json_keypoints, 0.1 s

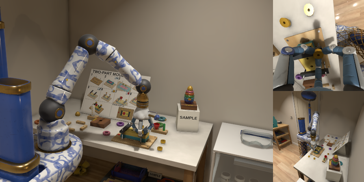R 352 -314 65, 0 0 -100, -71 71 0, 22, tips 0 -20 132, 17 9 131, -17 9 131. Base. Camera -926 -797 708, 89 36 -29, 39 -92 4
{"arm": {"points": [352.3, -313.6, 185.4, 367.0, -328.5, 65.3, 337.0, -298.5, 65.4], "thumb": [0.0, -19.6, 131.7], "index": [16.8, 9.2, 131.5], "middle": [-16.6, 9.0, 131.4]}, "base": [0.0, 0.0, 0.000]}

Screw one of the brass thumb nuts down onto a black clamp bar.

{"arm": {"points": [352.4, -313.6, 187.1, 361.7, -323.3, 67.1, 342.5, -303.8, 67.1], "thumb": [0.0, -18.6, 130.6], "index": [14.8, 8.2, 130.4], "middle": [-14.6, 7.0, 130.4]}, "base": [0.0, 0.1, 0.000]}
